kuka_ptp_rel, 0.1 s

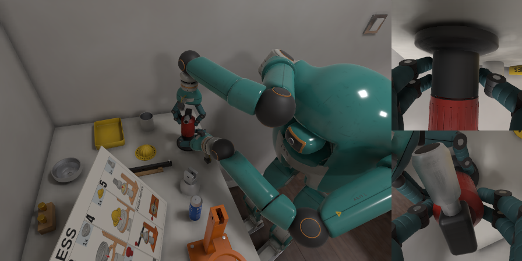R joints 133 -14 109 128 -99 -90 -34, 378 -328 123, -1 2 -100, 63 -78 -2, 44, tips 0 -30 145, 12 30 146, -12 31 146. L joints 83 9 -65 86 -117 38 83, 380 -324 41, -2 -87 -50, 100 -2 1, 46, tips 0 31 145, 12 -33 147, -12 -32 147. Torso joints 418. Camera 734 198 666, -44 -59 -68, -83 55 6

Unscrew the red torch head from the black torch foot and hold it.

R: PTP_REL {A1 0.32, A2 0.08, A3 0.34, A4 0.16, A5 0.05, A6 0.38, A7 -11.82}
R: GRIP(28.9)
L: GRIP(31.0)
